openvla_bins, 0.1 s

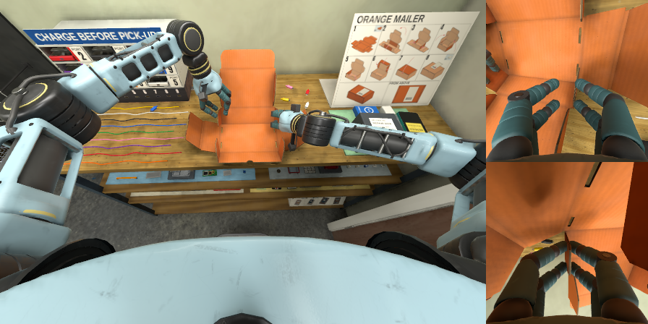R 131 -165 601, -25 -39 89, -97 12 -22, 0, tips 19 -5 130, 19 8 130, -19 7 130, -19 -6 131. L -80 -184 571, 26 50 83, -97 15 21, 22, tips 19 19 131, 19 -19 131, -19 -19 131, -19 19 131. Base. Camera 1352, 0 -48 -88

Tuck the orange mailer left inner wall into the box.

128 128 128 128 128 128 1 128 128 128 128 128 128 128 128 128 128 128 128 125 130 129 126 128 128 51 128 128 128 128 128 128 128 128 128 128 128 128 128 128 128
